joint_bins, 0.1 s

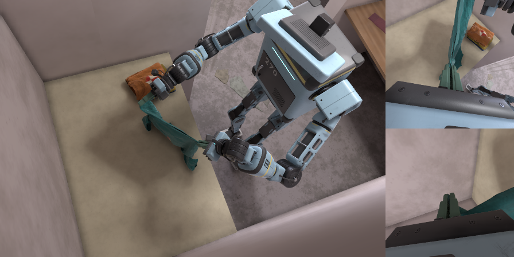R joints 53 15 -29 91 7 -49 -64, 691 -144 353, 95 20 -22, -22 -3 -98, 3. L joints 67 27 -33 96 70 -90 -14, 549 125 356, 33 -56 -76, -86 -50 0, 3. Torso joints 511. Base. Camera 909 436 1670, -26 -27 -93, -88 46 11

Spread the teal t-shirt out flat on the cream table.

131 125 126 115 131 137 125 10 129 127 127 118 127 130 120 12 128 128 128 128
